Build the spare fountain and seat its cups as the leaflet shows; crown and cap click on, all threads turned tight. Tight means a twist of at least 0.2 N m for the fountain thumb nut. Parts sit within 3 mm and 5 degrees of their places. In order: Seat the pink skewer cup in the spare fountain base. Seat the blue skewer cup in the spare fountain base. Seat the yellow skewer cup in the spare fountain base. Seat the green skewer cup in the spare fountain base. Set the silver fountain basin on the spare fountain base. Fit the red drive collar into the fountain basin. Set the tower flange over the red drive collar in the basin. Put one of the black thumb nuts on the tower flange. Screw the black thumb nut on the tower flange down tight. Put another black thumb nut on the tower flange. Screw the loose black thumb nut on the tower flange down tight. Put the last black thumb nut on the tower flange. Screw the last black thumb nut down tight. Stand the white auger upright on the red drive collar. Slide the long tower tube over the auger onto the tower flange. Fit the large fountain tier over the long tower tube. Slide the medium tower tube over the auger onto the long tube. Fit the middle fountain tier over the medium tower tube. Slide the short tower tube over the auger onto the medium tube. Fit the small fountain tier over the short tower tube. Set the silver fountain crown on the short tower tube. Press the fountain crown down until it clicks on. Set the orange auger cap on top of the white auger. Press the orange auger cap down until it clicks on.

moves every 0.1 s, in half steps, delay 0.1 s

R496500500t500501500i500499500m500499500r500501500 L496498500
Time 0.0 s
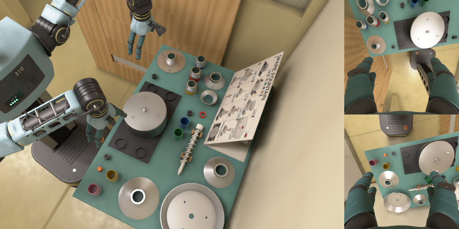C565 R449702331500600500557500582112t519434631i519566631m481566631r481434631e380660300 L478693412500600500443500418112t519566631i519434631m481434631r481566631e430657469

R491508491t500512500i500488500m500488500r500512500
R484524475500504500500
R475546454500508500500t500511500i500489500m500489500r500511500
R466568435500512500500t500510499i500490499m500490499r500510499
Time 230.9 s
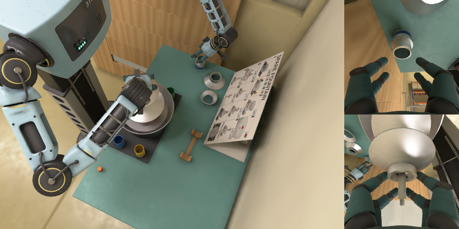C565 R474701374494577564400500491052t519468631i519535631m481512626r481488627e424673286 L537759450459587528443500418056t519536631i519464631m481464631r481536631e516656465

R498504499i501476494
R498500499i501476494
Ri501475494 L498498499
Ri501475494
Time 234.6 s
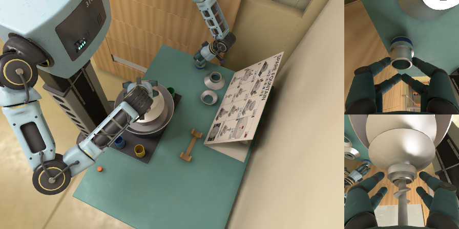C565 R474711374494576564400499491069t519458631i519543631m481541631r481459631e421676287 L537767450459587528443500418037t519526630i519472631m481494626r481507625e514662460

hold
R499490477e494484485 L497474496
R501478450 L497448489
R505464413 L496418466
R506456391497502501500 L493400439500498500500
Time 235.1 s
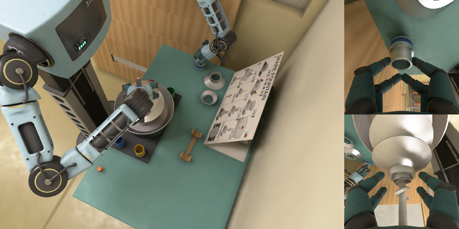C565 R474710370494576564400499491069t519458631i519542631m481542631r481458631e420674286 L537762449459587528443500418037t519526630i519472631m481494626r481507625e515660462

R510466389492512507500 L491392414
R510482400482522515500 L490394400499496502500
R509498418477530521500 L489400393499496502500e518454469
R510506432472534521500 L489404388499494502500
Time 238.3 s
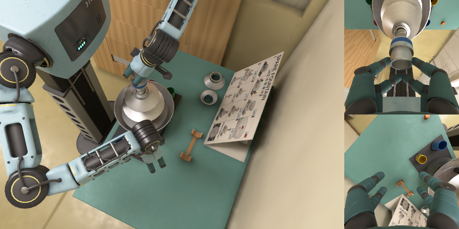C565 R485722311501600500453500588069t519458631i519542631m481542631r481458631e416662278 L471682372455587521457500410037t519526630i519472631m481494626r481507625e518620432

hold
hold
R501498503
R502498505 L500500504
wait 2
L500500504
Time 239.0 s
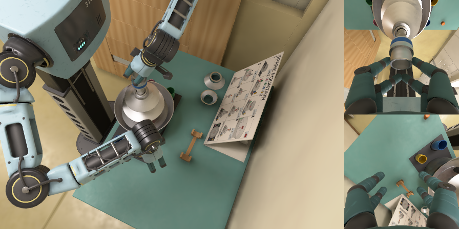C565 R485722311500600500453500588069t519458631i519542631m481542631r481458631e416662278 L471682373455587521457500410037t519526630i519472631m481494626r481507625e518620433

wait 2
L498524503
L498546503503500499500e501518487
L498560503e500520484
L499554502
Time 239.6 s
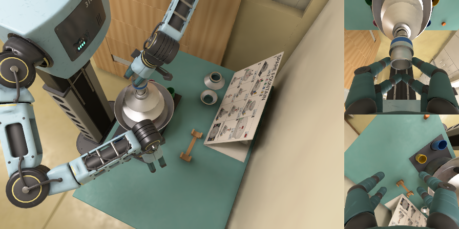C565 R485722311501600500453500588069t519458631i519542631m481542631r481458631e416662278 L471686373455587521457500410037t519526630i519472631m481494626r481507625e519621432

L499540502
L498524503
R498498503 L498512503
hold
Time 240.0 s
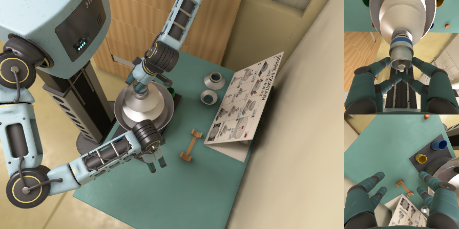C565 R485722311500600501453500588069t519458631i519542631m481542631r481458631e416662278 L471693373455586522457501410037t519526630i519472631m481494626r481507625e519624430

hold
hold
L497506501
L497512501
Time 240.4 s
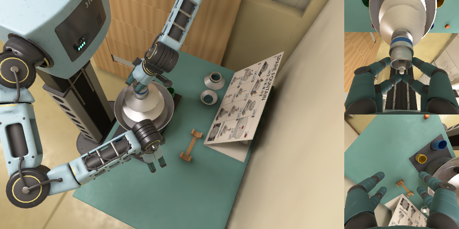C565 R485722311500600500453500588069t519458631i519542631m481542631r481458631e416662278 L471694373455587522457501410037t519526630i519472631m481494626r481507625e519624430

L497520501
L499524502
L498524503
L499520502
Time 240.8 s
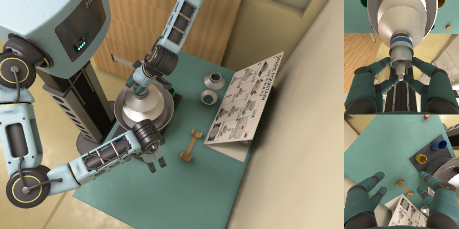C565 R485722311500600500453500588069t519458631i519542631m481542631r481458631e416662278 L471697372455587522457501410037t519526630i519472631m481494626r481507625e519626429

hold
hold
hold
Lt500488497i500521494m500502499r500498499
L500502504t500496500i500507499m500501500r500499500
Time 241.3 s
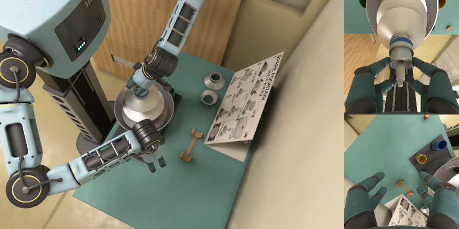C565 R485722311500600500453500588069t519458631i519542631m481542631r481458631e416662278 L471699372455587522457501410037t519526630i519472631m481494626r481507625e519627429

Lt500501500i500499500m500499500r500501500
Lt500503500i500497500m500497500r500503500
L498502503t500505500i500495500m500495501r500505501
Lt500511500i500489500m500479504r500520504
Lt500509500i500492499m500477504r500522504
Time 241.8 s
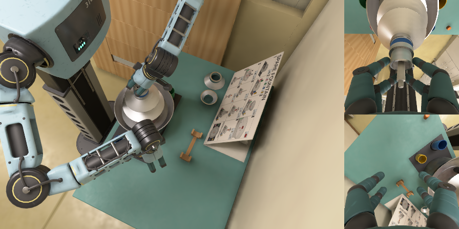C565 R485722311500600501453500588069t519458631i519542631m481542631r481458631e416663278 L471699373455587522457501410045t519530631i519468631m481490626r481510626e519627429

Lt500503500i500498500m500479504r500520504
Lt500499500m500487502r500513502
hold
hold
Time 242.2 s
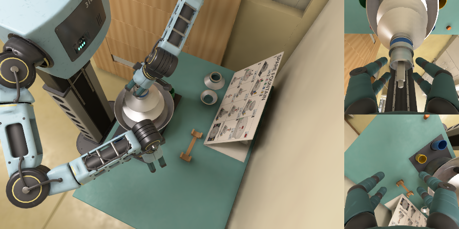C565 R485722311500600500453500588069t519458631i519542631m481542631r481458631e416662278 L471699373455587522457501410055t519535631i519464631m481468631r481532631e519627429

Lm500498500r500502500
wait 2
L499476502t500506500i500494499m500493500r500507500
L506452501501498498500
L535430499500496496500i500495500
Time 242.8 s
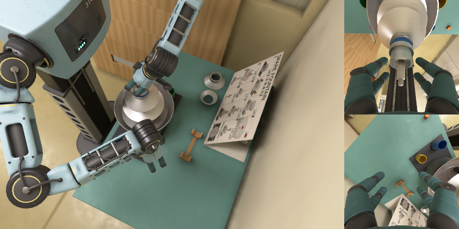C565 R485722311500600500453500588069t519458631i519542631m481542631r481458631e416662278 L471698372455587522457501409059t519538631i519463631m481463631r481537631e519627429

L570426498502492492500
L602440493501488489500
L624460492503484486500
L636478491504482484500e499484511
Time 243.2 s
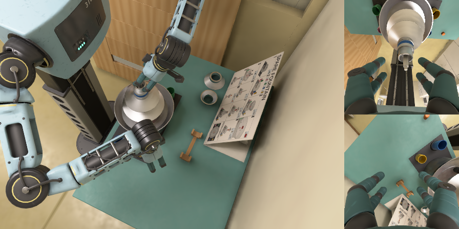C565 R485722311501600500453500588069t519458631i519542631m481542631r481458631e416662278 L482687371458588521462504407066t519541631i519459631m481459631r481541631e519621433

L639490493504478481500e499488506
L639502498504478481500e499494502
L638512504502478480500
L635528516502476480500
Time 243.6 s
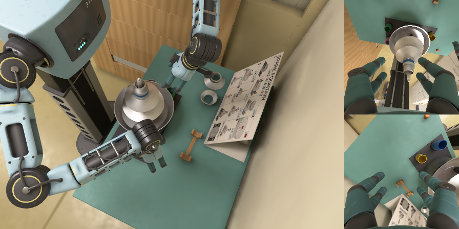C565 R485722311501600500453500588069t519458631i519542631m481542631r481458631e416662278 L505685370464592518474508404066t519541631i519459631m481459631r481541631e519619435

L628544529502476480500
L617560545502476480500
L606574557500476479500
L592584570500476479500
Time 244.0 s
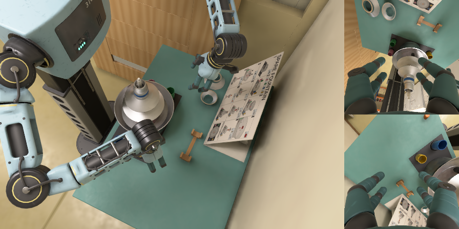C565 R485722311501600500453500588069t519458631i519542631m481542631r481458631e416662278 L526693374471595514488511401066t519541631i519459631m481459631r481541631e520622437

L580592577499476481500
L568598584499476481500
L557602587499476481500
L547604588498476483500e502530549
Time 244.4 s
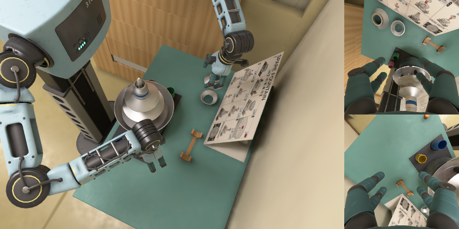C565 R485722311501600500453500588069t519458631i519542631m481542631r481458631e416662278 L540707386478597510504511401066t519541631i519459631m481459631r481541631e521627445

L540606589498476483500e499532550
L537606590498476483500e497536551
L534606590496476482500
L532606589495476484500e491556552
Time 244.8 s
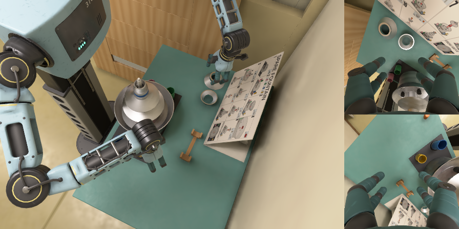C565 R485722312501600500453500588069t519458631i519542631m481542631r481458631e416662278 L547725400486599507518509402066t519541631i519459631m481459631r481541631e521633454

L532608587495474484500
L530610586495474484500
L529612583495476484500
L528616577496480486500
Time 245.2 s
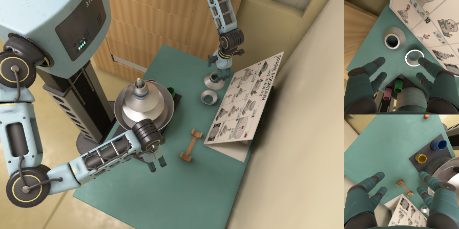C565 R485722312500600500453500588069t519458631i519542631m481542631r481458631e416662278 L553743414494600503533505406066t519541631i519459631m481459631r481541631e520642461

L524616568497484489500
L515600550498488492500
L508578530
L504550514497496496500
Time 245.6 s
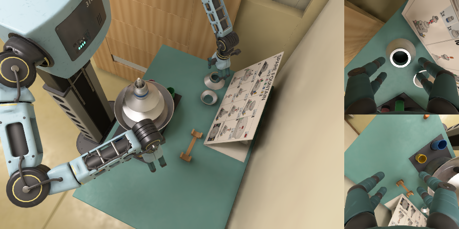C565 R485722312500600500453500588069t519458631i519542631m481542631r481458631e416662278 L557761424499600501541501409066t519541631i519459631m481459631r481541631e518652462

L501528503
L500512500
L498504499
hold
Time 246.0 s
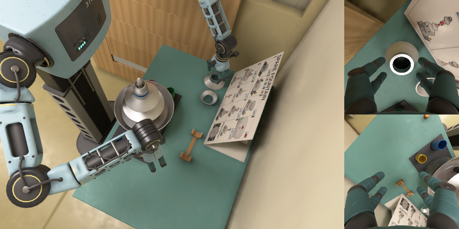C565 R485722312500600500453500588069t519458631i519542631m481542631r481458631e416662278 L558767425500600500542500409066t519541631i519459631m481459631r481541631e517657460

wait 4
L497496498
hold
hold
hold
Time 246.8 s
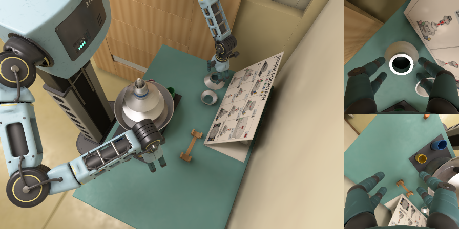C565 R485722312500600500453500588069t519458631i519542631m481542631r481458631e416662278 L557766425500600500542500409066t519541631i519459631m481459631r481541631e517657460

L496512500501500498500
L496524500
L496530500
L496524500
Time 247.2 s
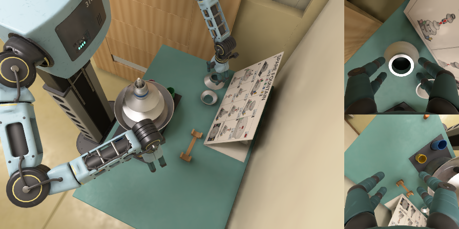C565 R485722312500600500453500588069t519458631i519542631m481542631r481458631e416662278 L557769425500600500542500409066t519541631i519459631m481459631r481541631e516658459

L497514501
hold
hold
Lt500495500i500505500m500505500r500494500
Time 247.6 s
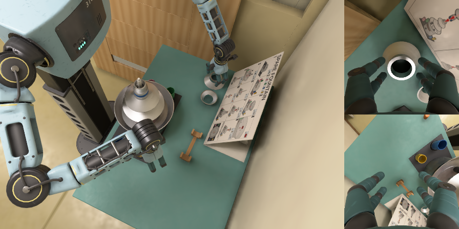C565 R485722312500600500453500588069t519458631i519542631m481542631r481458631e416662278 L557771425500600500542500409066t519541631i519459631m481459631r481541631e516660458

hold
Lt500495500m500505500
Lt500495500i500505500m500505500r500495500
Lt500495500i500505500m500505500r500495500
Lt500495500i500505500m500505500r500495500
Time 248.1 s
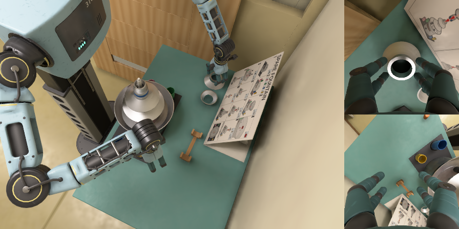C565 R485722312500600500453500588069t519458631i519542631m481542631r481458631e416662278 L557772425500600500542500409055t519535631i519464631m481464631r481535631e516660458

Lt500495500i500505500m500505500r500495500
Lt500495500i500505500m500505500r500495500
Lt500495500i500505500m500505500r500495500
Lt500501500i500500499m500501500r500499500
Lt500496499i500508498m500507499r500493499
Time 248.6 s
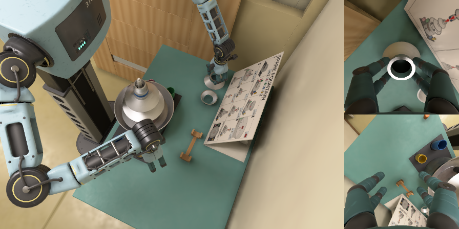C565 R485722312500600500453500588069t519458631i519542631m481542631r481458631e416662278 L557772425500600500542500409044t519529631i519469631m481470631r481529631e516660458

Lt500490497i500516496m500515496r500486496
Lt500486496i500522494m500521494r500480494
hold
L498498499i500520495
Lr500482495
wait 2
L497474498
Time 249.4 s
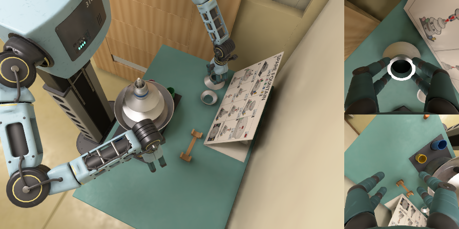C565 R485722312500600500453500588069t519458631i519542631m481542631r481458631e416662278 L557772425500600500542500409041t519528630i519471631m481472631r481527630e516661458

L495448493500504500500
L489414478500508500500
L484390463500512500500e512434536
L478376449500518500500
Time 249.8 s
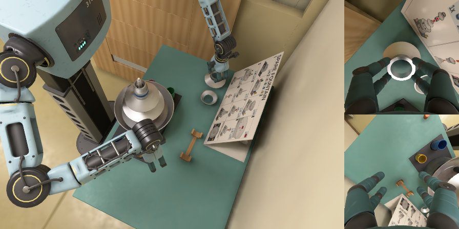C565 R485722312500600500453500588069t519458631i519542631m481542631r481458631e416662278 L556763423501600500540500408041t519528630i519471631m481472631r481527630e517655461

L474372440500524500500
L474372432499528502500
L471374429499528502500
L471376429501530503500
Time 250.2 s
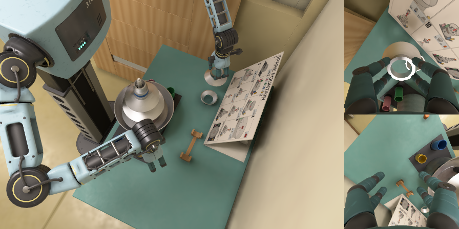C565 R485722312500600500453500588069t519458631i519542631m481542631r481458631e416663278 L553743413501600500528500404041t519528630i519471631m481472631r481527630e518644466

L470376426502530501500
L470376426502530501500
L469378425500530500500
L469378425499532502500e506448464
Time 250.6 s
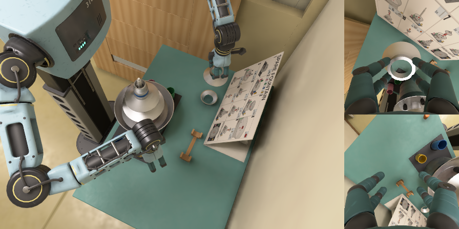C565 R485722312500600500453500588069t519458631i519542631m481542631r481458631e416663278 L548723401501600500512500401041t519528630i519471631m481472631r481527630e519636465

L467380424499532502500
L463380427500530500500
L456382427500530500500
L451384429500530500500
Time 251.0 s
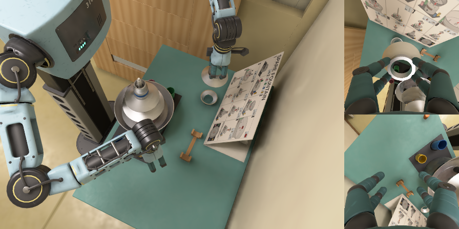C565 R485722312500600500453500588069t519458631i519542631m481542631r481458631e416663278 L543703389501600500494500400041t519528630i519471631m481472631r481527630e520627460

L442386431500530500500
L433390435501530503500
L424396439501530503500
L410404447500530500500
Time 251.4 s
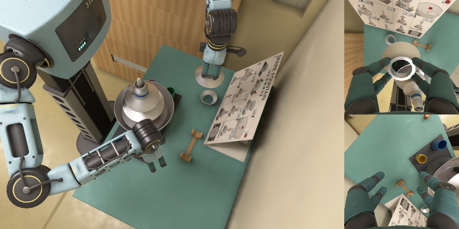C565 R485722312500600500453500588069t519458631i519542631m481542631r481458631e416663278 L534685377501600500477500403041t519528630i519471631m481472631r481527630e519620453

L397416454500530500500
L382432466500530500500e488458468
L370448478499530502500e488462473
L363468492499530502500
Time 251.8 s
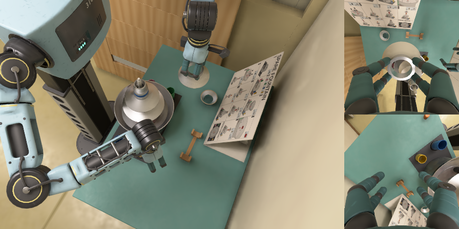C565 R485722311500600500453500588069t519458631i519542631m481542631r481458631e416663278 L517671369501600500461501408041t519528630i519471631m481472631r481527630e518613447

L358484503499530502500
L356500511501530503500
L357510514501528503500
L361528514501524503500
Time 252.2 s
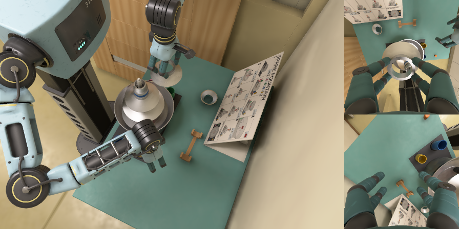C565 R485722311500600500453500588069t519458631i519542631m481542631r481458631e416662278 L494669369501600500446501416041t519528630i519471631m481472631r481527630e516608443

L371548513499520502500e490496448
L406580509499514502500e496512450
L443604507e502526455
L474602506
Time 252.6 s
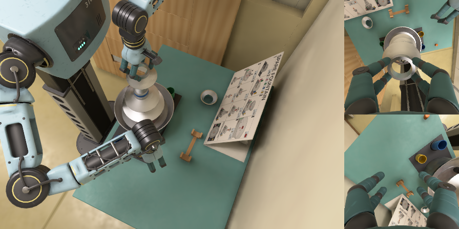C565 R485722311501600500453500588069t519458631i519542631m481542631r481458631e416663278 L476678370502600500437501423041t519528630i519471631m481472631r481527630e514607435

L490584506
L497554505
L498532503
hold
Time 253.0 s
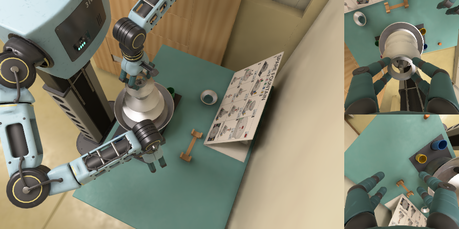C565 R485722311500600500453500588069t519458631i519542631m481542631r481458631e416662278 L474691371500600500436500423041t519528630i519471631m481472631r481527630e515612430

hold
hold
hold
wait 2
L499500506
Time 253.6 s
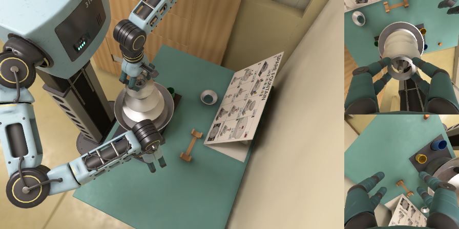C565 R485722311500600500453500588069t519458631i519542631m481542631r481458631e416662278 L474692371500600500436500423041t519528630i519471631m481472631r481527630e516613430

hold
hold
hold
L501498503
hold
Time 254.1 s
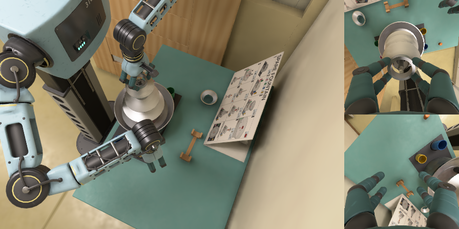C565 R485722311500600500453500588069t519458631i519542631m481542631r481458631e416662278 L474692371500600500436500423041t519528630i519471631m481472631r481527630e516613430

hold
L498504503501500498500
L498510503
L498518503
L498524503
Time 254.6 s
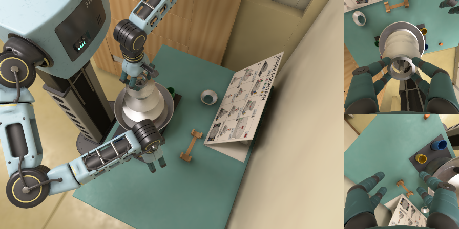C565 R485722311500600500453500588069t519458631i519542631m481542631r481458631e416662278 L474693371501600500436501423041t519528630i519471631m481472631r481527630e516613430

L500526504
L500528504
L498526503
L498526503
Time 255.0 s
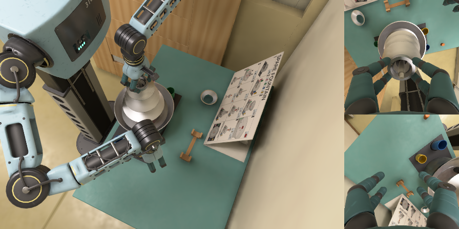C565 R485722311500600500453500588069t519458631i519542631m481542631r481458631e416662278 L474697371501600500436501423041t519528630i519471631m481472631r481527630e516615429

L498522503t499489498i501520495m501520494r501481495
L498518503
hold
hold
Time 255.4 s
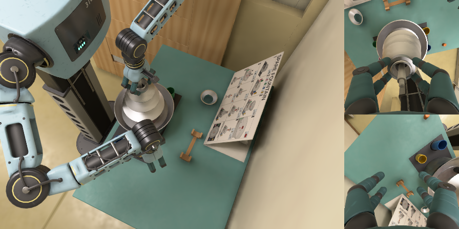C565 R485722311500600500453500588069t519458631i519542631m481542631r481458631e416662278 L474701371501600500436501423041t519528630i519471631m481472631r481527630e516617427

L499500502i501519495m501519494r501481494
Li501519495m501519494r501481494
Li501519495m501519494r501481494
Li501519496m501519495r501481495
Li501519496m501519495r501481495
Li501519496m501519495r501481495
Lt500494499i501510498m501510498r501490498
Lt500501500i500500499m500500499r500500499
Lt500502500i500498500m500498500r500502500
Lt500504500i500496500m500496500r500504500
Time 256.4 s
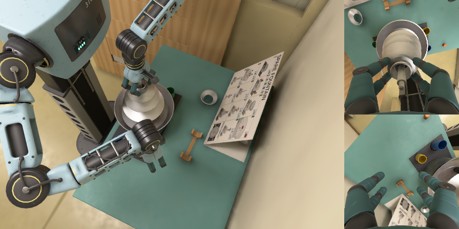C565 R485722311500600500453500588069t519458631i519542631m481542631r481458631e416662278 L474702371501600500436501423044t519529631i519469631m481470631r481529630e516617427

Lt500510500i500490500m500490500r500511500
Lt500513500i500488500m500487500r500514500
Lt500508500i500492500m500491500r500510500
Li500497500m500496500r500504500
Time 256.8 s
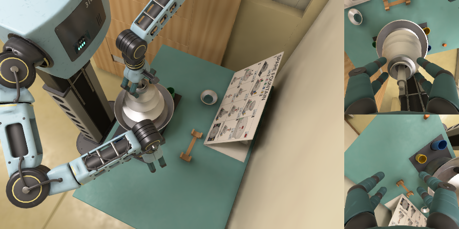C565 R485722311500600500453500588069t519458631i519542631m481542631r481458631e416662278 L474702371501600500436501423064t519540631i519460631m481461631r481539631e516617427

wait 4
L498476503t500508500i500492500m500492500r500508500
L503448504
L519416511502498501500
L540398518r500503500
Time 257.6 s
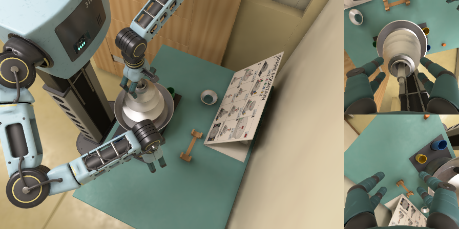C565 R485722311500600501453500588069t519458631i519542631m481542631r481458631e416662278 L474699371501600500436501423076t519547631i519454631m481454631r481546631e516616428

L571406529502494501500
L599428540500494500500
L619464546500492500500
L627494551500492500500
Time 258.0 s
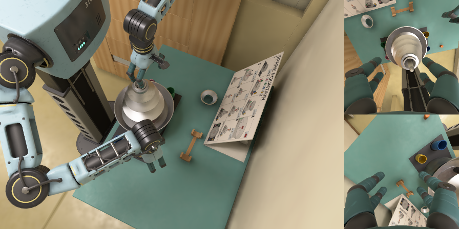C565 R485722311501600501453500588069t519458631i519542631m481542631r481458631e416662278 L484684375501600500438501421082t519549631i519451631m481451631r481549631e517611441

L626528550501492498500e505528581
L620556547501490498500e503534564
L609580543501490498500
L600596538501490498500
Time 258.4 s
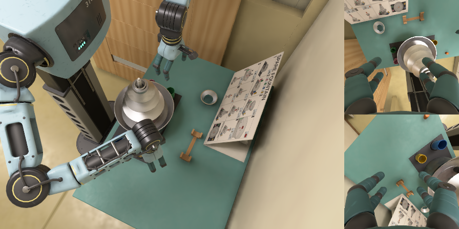C565 R485722312501600500453500588069t519458631i519542631m481542631r481458631e416662278 L504686382500600500442500419082t519549631i519451631m481451631r481549631e518615456

L591608535501492498500
L584616534501492498500
L578622532499492497500
L572624531499492497500
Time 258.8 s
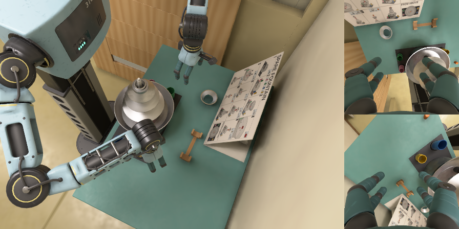C565 R485722312501600500453500588069t519458631i519542631m481542631r481458631e416663278 L520702387499600500446500416082t519549631i519451631m481451631r481549631e519624460

L567628528499492497500e507554488
L562630528499492497500
L561630525499492497500
L560632524499490497500
